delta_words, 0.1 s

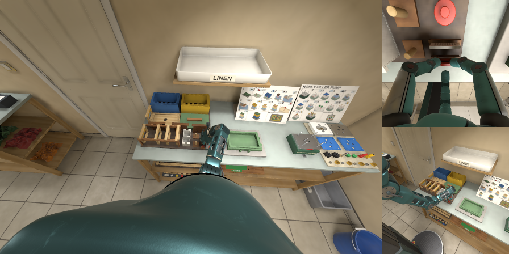R 110 810 418, 0 100 0, 83 0 -55, 23, tips 0 -20 153, 17 10 152, -17 10 152. Base. Head 16 55. Camera 1723, 0 82 57, 100 0 0

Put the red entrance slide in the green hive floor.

R down 9 away 1 tipaway 0 open 1t500500500i500500500m500500500
